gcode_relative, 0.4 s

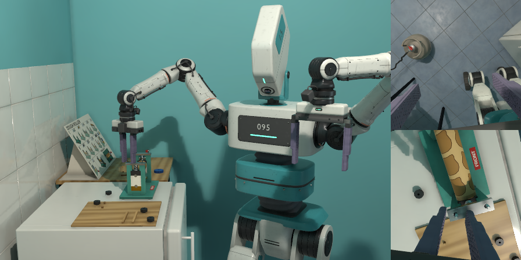R 225 -568 166, 1 1 -100, -9 100 1, 34. L 353 263 299, 0 0 -100, 0 -100 0, 128. Base. Camera 1494 613 607, -82 -55 -18, -55 83 -1

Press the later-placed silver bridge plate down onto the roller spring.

T1 G91 G1 X8.0 Y-2.2 Z-1.1 A0.0 B0.0 C23.0 S34.2
